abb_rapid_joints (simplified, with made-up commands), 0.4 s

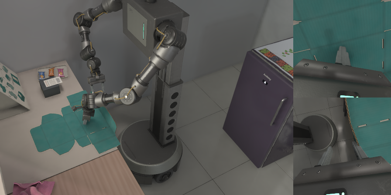R joints 44 43 -104 103 -26 -29 36, 323 -189 46, 8 35 -93, 100 -1 8, 63. L joints 35 0 -62 53 -38 -52 69, 503 2 17, 21 -10 -97, -44 -90 -1, 0. Torso joints 909. Base. Camera 854 1274 1457, -39 -61 -69, -86 51 3
T_ROB_R: MoveAbsJ [43.6,42.7,-103.9,102.8,-26.4,-28.9,35.7], v10, fine, tool0;
T_ROB_R: g_MoveTo 62.8;
T_ROB_L: MoveAbsJ [34.8,0.3,-62.3,52.9,-38.4,-51.7,68.8], v10, fine, tool0;
T_ROB_L: g_MoveTo 0.0;
Set_torso [909.0];
Set_base [0.0,0.0,0.0];

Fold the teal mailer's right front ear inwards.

T_ROB_R: MoveAbsJ [47.0,35.7,-103.1,96.0,-31.2,-26.3,40.4], v150, fine, tool0;
T_ROB_R: g_MoveTo 68.7;
T_ROB_L: MoveAbsJ [34.6,0.1,-62.7,52.1,-38.0,-51.0,68.4], v20, fine, tool0;
Set_torso [907.6];
Set_base [-0.1,0.0,0.0];
